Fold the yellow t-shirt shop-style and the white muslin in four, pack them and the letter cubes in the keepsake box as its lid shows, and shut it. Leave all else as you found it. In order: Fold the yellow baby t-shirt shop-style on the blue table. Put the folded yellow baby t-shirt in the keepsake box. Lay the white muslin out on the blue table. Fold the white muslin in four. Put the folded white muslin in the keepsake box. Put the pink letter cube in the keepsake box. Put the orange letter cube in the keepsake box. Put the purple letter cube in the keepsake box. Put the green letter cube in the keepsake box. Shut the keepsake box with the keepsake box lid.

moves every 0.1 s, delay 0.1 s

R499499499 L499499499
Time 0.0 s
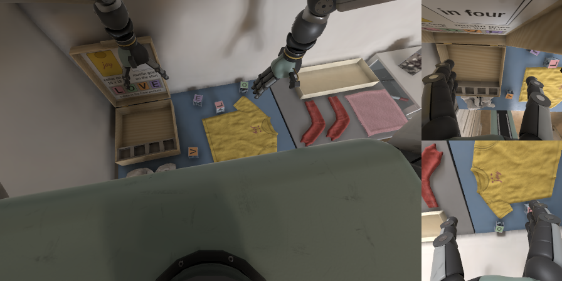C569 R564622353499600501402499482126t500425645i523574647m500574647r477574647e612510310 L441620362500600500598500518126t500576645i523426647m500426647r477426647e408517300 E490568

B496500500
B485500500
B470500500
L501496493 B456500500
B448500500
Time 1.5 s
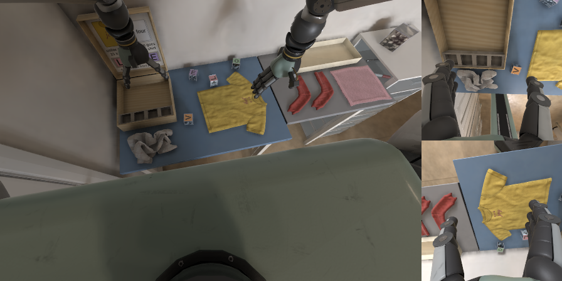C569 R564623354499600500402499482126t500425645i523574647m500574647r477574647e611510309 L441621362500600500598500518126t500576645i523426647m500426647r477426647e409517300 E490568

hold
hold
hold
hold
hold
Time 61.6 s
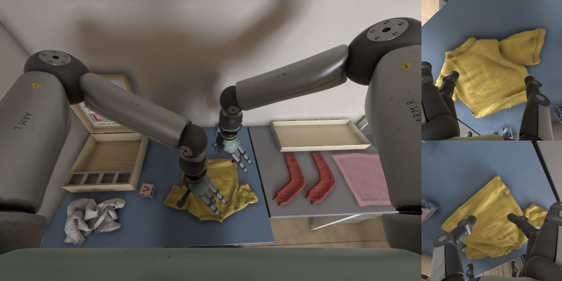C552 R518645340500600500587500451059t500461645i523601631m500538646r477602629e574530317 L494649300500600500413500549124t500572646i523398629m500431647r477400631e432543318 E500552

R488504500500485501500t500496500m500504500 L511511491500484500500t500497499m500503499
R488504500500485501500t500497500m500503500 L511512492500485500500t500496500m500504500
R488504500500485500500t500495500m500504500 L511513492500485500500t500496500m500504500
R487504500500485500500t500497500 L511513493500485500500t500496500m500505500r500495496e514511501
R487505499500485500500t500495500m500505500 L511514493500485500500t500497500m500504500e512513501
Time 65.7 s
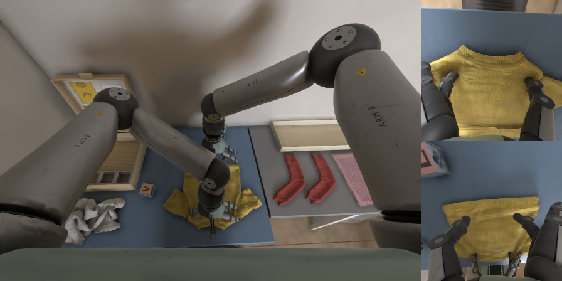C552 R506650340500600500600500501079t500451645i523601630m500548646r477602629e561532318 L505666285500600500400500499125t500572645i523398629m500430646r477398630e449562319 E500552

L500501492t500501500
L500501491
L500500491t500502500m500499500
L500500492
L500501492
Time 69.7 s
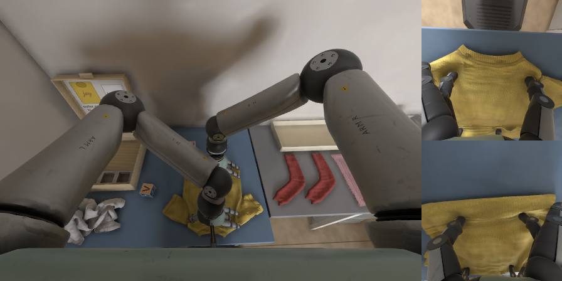C552 R509665331500600499600500501099t500441645i523601630m500558647r477602629e562542320 L505666280500600500400500499126t500572645i523398629m500429647r477398630e451564318 E500552

R500500508
R500500508 L500501499
R500500508
R500500508
R500499508 Lt500500501
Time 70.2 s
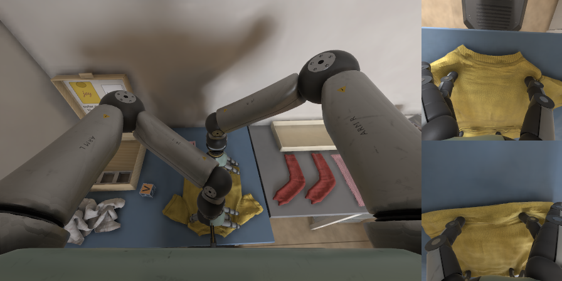C552 R509666335500600499600500501100t500440644i523601630m500558647r477602629e561543320 L505666281500600500400500499126t500572645i523398629m500429647r477398630e451564319 E500552

R500500508
R500500508 L500500499
R500500508
R500500508t500500501
R500500507
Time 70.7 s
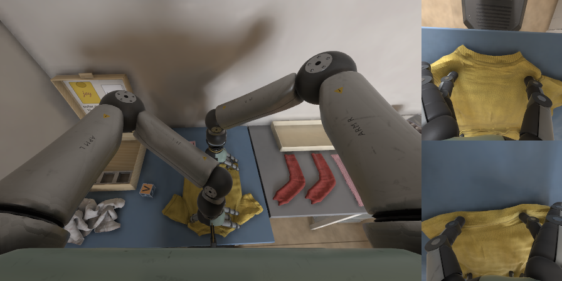C552 R508666340500600499600500501101t500440644i523601630m500558646r477602629e560543320 L505666280500600500400500499125t500572646i523398629m500429647r477398630e451564318 E500552

R500499504 L500501499
hold
Rt500501500 Lt500501499
Lm500499499
hold
Lt500501499
R500500502 L500500499m500499500
R500500505 Lt500502499
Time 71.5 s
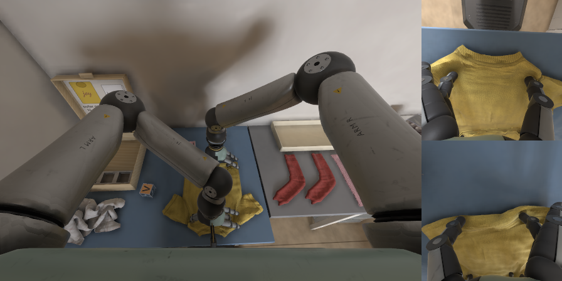C552 R508665341500600499600500501100t500440645i523601630m500558646r477602629e560543320 L505666280500600500400500499126t500572645i523398629m500429646r477398630e451564318 E500552

R500500506
R500500507 L500501499
R500500507 Lt500501500
R500499506
R500499506 Lt500500501
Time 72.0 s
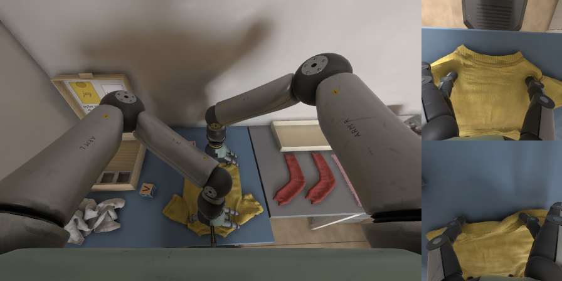C552 R509666345500600499600500501100t500441645i523601630m500558646r477602629e559544320 L505666280500600500400500499126t500573644i523398629m500429647r477398630e451564318 E500552

R500500506
R500500506 Lt500499500
R500500506
R500500506
R500500507
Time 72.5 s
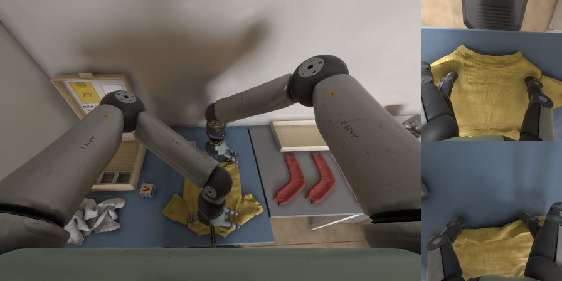C552 R508666349500600499600500501100t500441645i523601630m500558646r477602629e558545320 L505666280500600500400500499126t500573645i523398629m500429646r477398630e451564318 E500552

R500500507
R500500507
R500500506
R500499506 Lt500500501
Lt500499501
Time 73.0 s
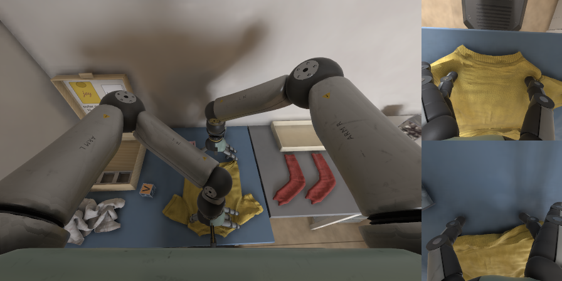C552 R508666354500600499600500501100t500440645i523601630m500558646r477602629e556546320 L505666280500600500400500499126t500573645i523398629m500429646r477398630e451564318 E500552

hold
R500500499
hold
R501497499 L500500499
R503486498501503500500e512497501
R505474497501506500500i500501499m500499500e519492501 L500501499m500500501
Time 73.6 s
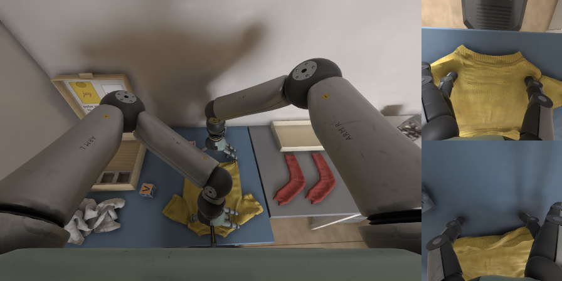C553 R509664354500600500600500499100t500441645i523601630m500558646r477602629e558545320 L505666280500600500400500499126t500572645i523398629m500428646r477398630e451564318 E500552

R506475496500509500500i500502498e516489500 Lt500501500
R507480495500511500500t500501500i500501499m500498500 Lm500501500
R506487494500514500500m500497500
R506488495500517500500t500505501i500500499m500491501r500498502
R507492494500518500500t500502500i500502498m500497500r500501500 Lt500495501i500502502m500506502r500501500
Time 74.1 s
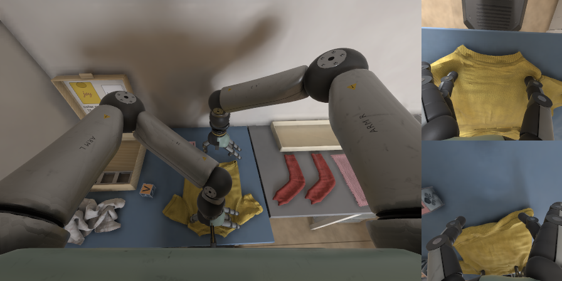C552 R512655352500600500597501475095t500442645i523600631m500554647r477602629e567541320 L505667280500600500400500499126t500573645i523398629m500429646r477398630e451564318 E500552

R507492494500518500500t500504500m500497500 Lt500494501i500506505m500508503r500504503
R506492493500518500500m500499500 Lt500495501m500507502r500505504
R506493492500518500500t500503500m500497500 Lt500498500i500506505m500504501
R507493492500518499500t500503500m500497500 L499500499i500506504m500502501
R507494492500518499500t500504500m500496500r500501499 Li500503502r500496497
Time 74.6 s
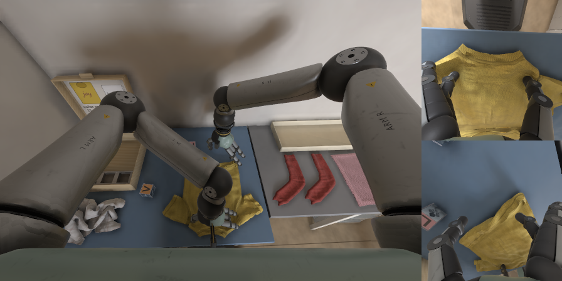C552 R516651349500600501585501447087t500445645i523600632m500551647r477602630e573541319 L505667280500600500400500499120t500569646i523404635m500431647r477407637e451564318 E500552

R507494492500518500500t500504500m500496500 L499501499i500501500m500501500r500495496
R507495491500518500500m500496500 Lt500501500i500497498m500501500r500494495
R507495491500518500500t500503500m500496500 Li500496497
R507495490500518500500t500503500m500496500 Li500496497m500501500r500496496
R507496490500518500500t500504500 Li500497498
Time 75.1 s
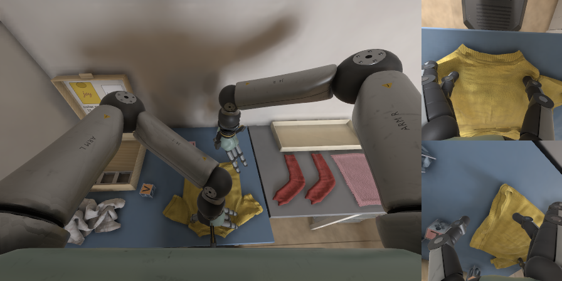C552 R520648345500600500561500421078t500450645i523600631m500545647r477601631e580542318 L505667280500600500400500499121t500570646i523404634m500431647r477404635e451564318 E500552

R507497490500518500500m500496500 Li500497498r500495496
R507498489500517500500t500504500m500496500
R507498488500517500500t500505500m500495500e507500498 Li500499499
R507498488500518499500t500503500 Li500499499
R507498489500517499500t500503500
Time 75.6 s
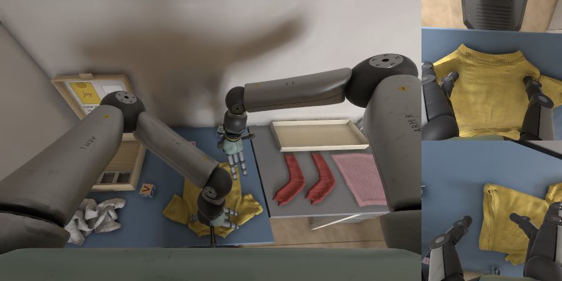C552 R524648339500600501531501405067t500455645i523600631m500540647r477601631e586543317 L504667280500600500400500499122t500570646i523401632m500431647r477400631e451564318 E500552

R504499492500511500500t500504500 Lr500499499
Rt500504500
Rt500501500m500498500
Rt500504499i500501499m500492499r500500499
Rt500501500i500502498m500499500r500502498
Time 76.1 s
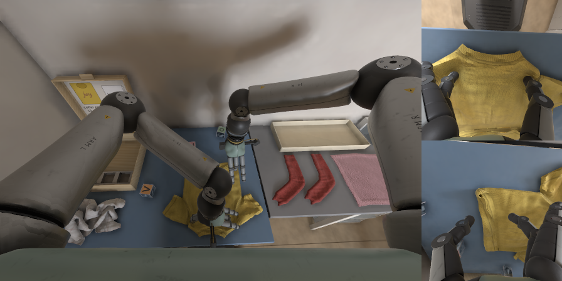C552 R526648337500600500518500402062t500458645i523600631m500538647r477601631e588543317 L505667280500600500400500499122t500570646i523400631m500431647r477400632e451564318 E500552

Rt500502500i500503497m500502500r500503497
R499500498501496500500t500499500m500506500r500503498
R496502497502488502500r500504496
R494503497502484503500t500498500m500504500r500503497
R494502496502483502500t500497500m500504500r500501499
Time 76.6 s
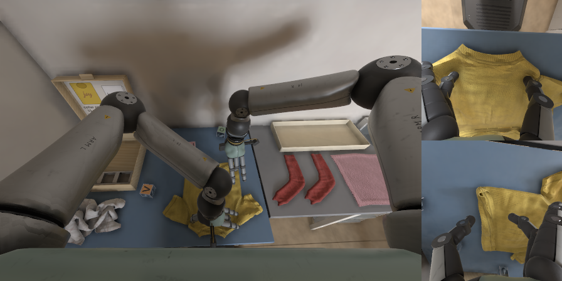C552 R524649337498600502532503405063t500459645i523600632m500540646r477602629e589544316 L505667280500600500400500499122t500570646i523400631m500431647r477400632e451564318 E500552

R494502496503482502500t500497500
R493502497503482503500t500495500m500504500
R493503497502483503500t500497500m500502500
R494503496502483503500t500495500m500504500
R494503496503482503500t500497500m500502500
